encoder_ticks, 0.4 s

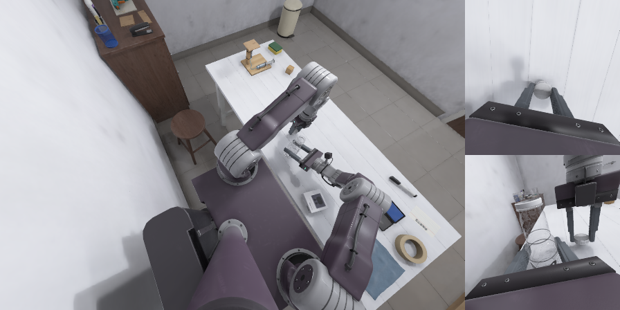R joints -20 93 62 90 73 26, 402 203 76, -21 94 -26, 98 22 0, 59. L joints 12 67 79 0 34 71, 500 280 40, 1 0 -100, 99 -13 1, 40. Torso joints 690. Camera -30 51 826, 17 32 -93, 88 -48 0
1821,3107,2751,3073,2882,2344,59,2181,2806,2942,2046,2439,2857,40,690

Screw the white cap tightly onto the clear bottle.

1821,3108,2749,3073,2880,2344,49,2159,2569,3076,2046,2545,3263,30,690
